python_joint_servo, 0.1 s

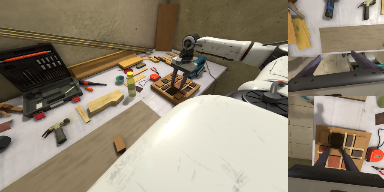R joints 78 103 -79 103 -87 88 -84, 304 -564 64, 1 1 -100, 99 -10 1, 54. L joints 116 74 -84 121 113 -112 51, 330 331 225, 0 0 -100, 0 -100 0, 128. Torso joints 362. Base. Camera 125 -59 463, 48 -51 -71, -73 -68 0
right.servo_j([1.355, 1.795, -1.378, 1.799, -1.523, 1.536, -1.459])
right.gripper.move(0.054)
left.servo_j([2.020, 1.296, -1.466, 2.104, 1.969, -1.955, 0.892])
left.gripper.move(0.128)
torso.move(0.362)
base.move(0.000, 0.000, 0.000)

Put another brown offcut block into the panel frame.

right.servo_j([1.342, 1.794, -1.393, 1.800, -1.527, 1.509, -1.459])
right.gripper.move(0.044)
